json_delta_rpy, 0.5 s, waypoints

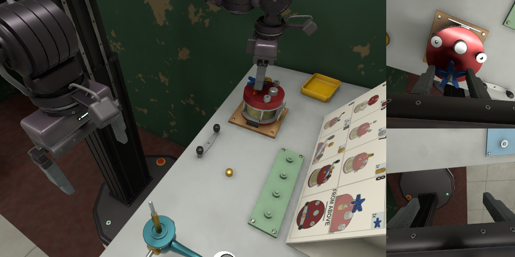R 209 -243 177, 0 0 -100, 0 -100 0, 110. L 344 196 126, 0 0 -100, 26 -97 0, 53. Base. Camera 485 -369 489, -39 60 -70, 86 51 -3

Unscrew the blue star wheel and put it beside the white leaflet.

{"right": {"position": {"x": -0.2, "y": 0.2, "z": 0.0}}, "left": {"position": {"x": -5.1, "y": 5.1, "z": 0.6}, "rotation": {"roll": -0.2, "pitch": 0.1, "yaw": 64.8}, "grip": 0.39}, "base": {"forward": 0.0, "left": 0.1, "turn_left": 0.0}}
